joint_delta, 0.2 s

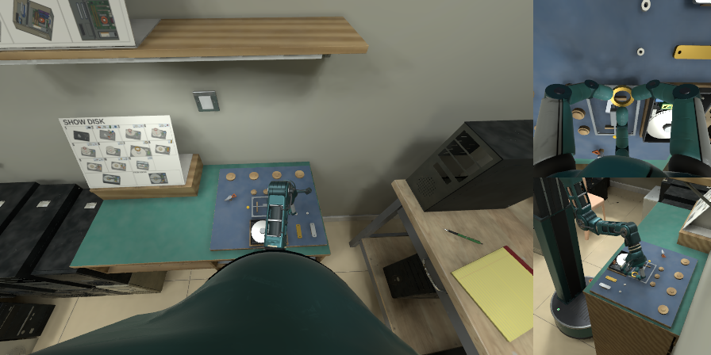R joints -1 10 98 -14 -71 -159, 504 -17 913, 1 -1 -100, -94 34 -1, 30, tips 0 -23 136, 20 12 136, -20 12 136. Torso joints 788. Base. Head 7 54. Camera 102 9 1673, 58 7 -81, 12 -99 0

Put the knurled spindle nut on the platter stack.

R444429592468461547485t500501499i497498498m503498498 B500500500
